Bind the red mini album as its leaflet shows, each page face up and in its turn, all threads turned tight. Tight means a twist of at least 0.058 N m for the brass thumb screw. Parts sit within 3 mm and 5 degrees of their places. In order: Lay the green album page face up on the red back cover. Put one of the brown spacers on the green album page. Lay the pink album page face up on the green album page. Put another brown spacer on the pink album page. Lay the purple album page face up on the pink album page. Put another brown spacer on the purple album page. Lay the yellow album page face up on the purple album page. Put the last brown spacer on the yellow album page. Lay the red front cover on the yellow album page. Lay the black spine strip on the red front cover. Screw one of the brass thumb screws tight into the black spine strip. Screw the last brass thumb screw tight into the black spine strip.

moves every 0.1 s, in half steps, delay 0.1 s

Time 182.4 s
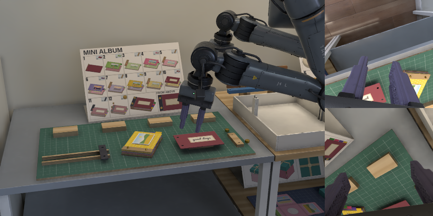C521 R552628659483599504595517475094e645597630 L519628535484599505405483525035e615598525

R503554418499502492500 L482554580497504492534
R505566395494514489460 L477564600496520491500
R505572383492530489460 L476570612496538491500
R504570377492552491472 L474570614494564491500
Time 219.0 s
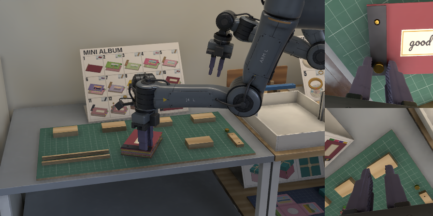C521 R552627660483598504595517475022e643598626 L486662573500600500537500593024e558603534

L500500500500384500500
L500498500498384502500
L502500500498386502500
L500500500500386500500
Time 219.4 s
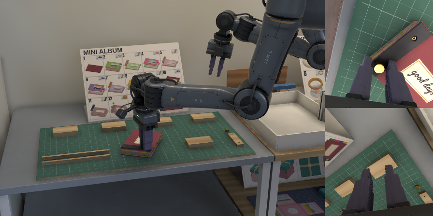C521 R552627660483599504595517475022e643598626 L487662573500600500451500587024e563604532

L498500500500384500500
L500500500500384500500
L500500498500384500500
L500500500498386500500
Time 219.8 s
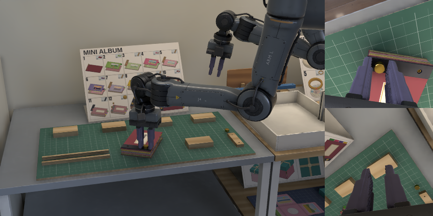C521 R552627660483598504595517475022e643598626 L487662573500600500401500517024e566604530

L500500502498386500500
L500500500500386500500
L500498500500384500500
L498498500498384500500
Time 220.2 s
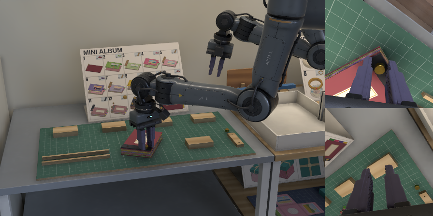C521 R552627660483599504595517475022e643598626 L487662573500600500425501434024e566605529

L498500500498384500500
L500502500500386500500
L502502500500386500500
L500500500500384500500
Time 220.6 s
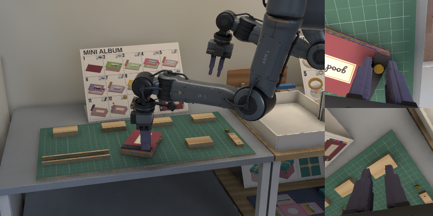C521 R552627660483598504595517475022e643598626 L486662573500600500504500400024e563604530

L498498500500384500500
L500500500498384500500e474492515
L500500500498386500500
L500500500500386500500
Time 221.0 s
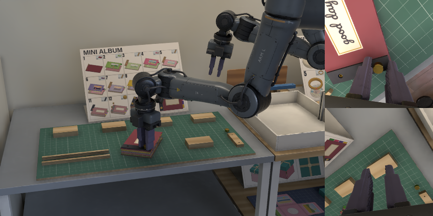C521 R552627660483599504595517475022e643598626 L487662573500600500580500440024e560603533

L500500500500386500500e487498508
L500500500500386500500e496500499
R500500500 L500500498500384500500e497500496
L500500500500384500500e500500498
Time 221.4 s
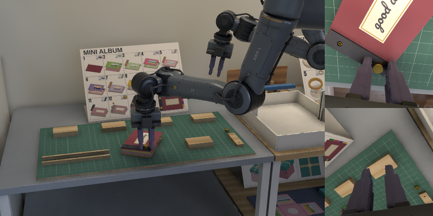C521 R552627660483599504595517475022e643598626 L487662573500600500597500524024e557602535

L500500502500384498500e502500498
L500500500500384500500e500498500
L500500500500410500500e500500500
L500500502500458500500
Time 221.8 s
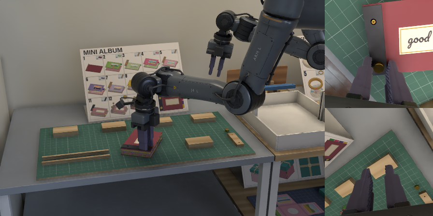C521 R552627660483598504595517475022e642598626 L486662573500600500542500591024e557602535

L500500500500490500500
hold
hold
hold
L498500498500500500486
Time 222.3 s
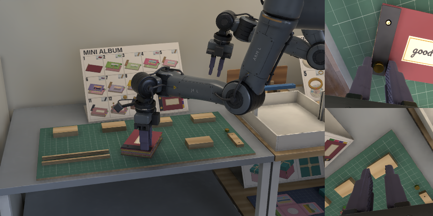C521 R552627660483599504595517475022e642598626 L486662573500600500525500597024e557602535

hold
hold
hold
hold
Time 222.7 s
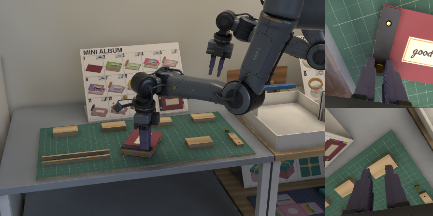C521 R552627660483599504595517475022e642598626 L486662573500600500525500597015e557602535

hold
L500500500500508500495
L500500500500550500504
L500500500500594500500
L500500500500612500500
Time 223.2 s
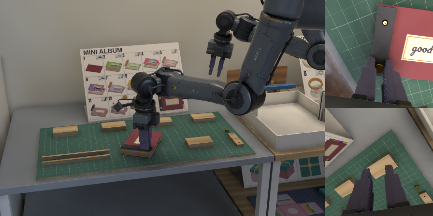C521 R552627660483599504595517475022e642598626 L486662573500600500540500592015e557603534

L500500500500616500500
L500500500500616500500
L500500500500614500500
L500500500500614500500
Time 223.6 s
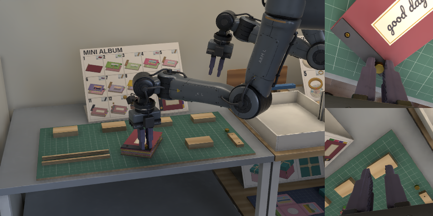C521 R552627660483599504595517475022e642598626 L486662573500600500596500527015e561604531

L500500500500616500500
L500500500500616500500
L500500500500614500500
L500500498500614500500
